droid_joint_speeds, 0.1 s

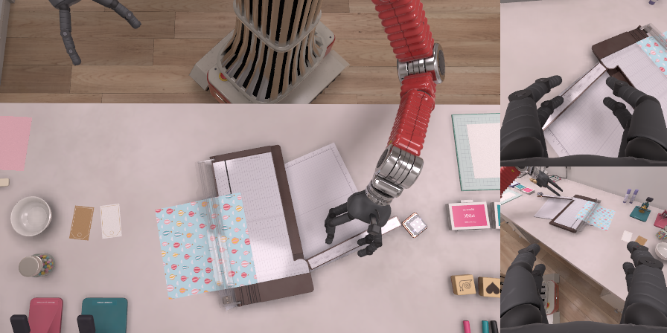R joints 47 22 -19 110 80 -89 61, 523 -44 252, 14 83 -54, 99 -15 3, 126, tips 18 -74 147, 18 74 147, -18 74 147, -18 -74 147. L joints -9 37 41 112 -138 73 -81, 437 633 75, 66 23 -71, 41 -91 9, 65, tips 18 41 146, 18 -41 147, -18 -41 147, -18 41 146. Torso joints 357. Camera 599 467 1035, -13 -12 -98, -71 71 0

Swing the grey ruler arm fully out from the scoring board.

[0.00, 0.00, 0.00, 0.00, 0.00, 0.00, 0.00, 0.00, 0.000, 0.000, 0.000, 0.000, 0.000, 0.000, 0.000, 0.000, 0.000, 0.000, 0.000, 0.000, 0.04, -0.02, -0.11, -0.04, -0.08, -0.06, 0.03, 0.48, 0.000, 0.000, 0.000, 0.000, 0.000, 0.000, 0.000, 0.000, 0.000, 0.000, 0.000, 0.000, 0.000]
